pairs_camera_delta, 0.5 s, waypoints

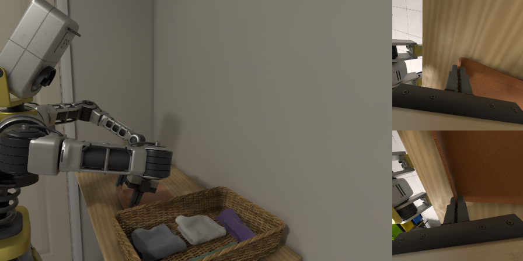R -236 283 971, -37 93 1, 79 31 53, 3. L -342 238 1163, -38 93 0, 79 32 53, 4. Base. Camera 532, 4 -98 -21

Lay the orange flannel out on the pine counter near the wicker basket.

R: position x=+14 y=+11 z=+9 rotation rx=-4.6 ry=-1.9 rz=+8.3 grip=-3 | L: position x=+12 y=+12 z=+9 rotation rx=-4.4 ry=-1.9 rz=+8.4 grip=-4 | base forward=+0 left=+0 turn_left=+0.0
